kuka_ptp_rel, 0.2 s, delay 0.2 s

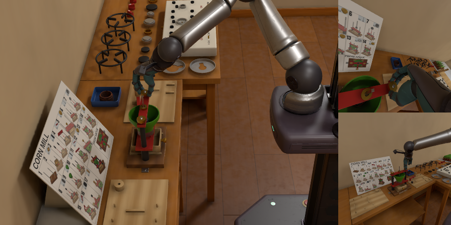R joints 51 52 79 102 -92 72 93, 587 -46 202, 1 1 -100, 77 -64 0, 20, tips 14 30 124, 25 65 125, 7 65 125, -10 42 56, -22 42 51. Torso joints 674. Base. Camera 390 1398 1279, 6 -78 -63, -100 -4 -5

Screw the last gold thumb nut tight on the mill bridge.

PTP_REL {A1 -3.25, A2 0.28, A3 -1.96, A4 -2.94, A5 2.37, A6 4.53, A7 5.60}
GRIP(4.9)
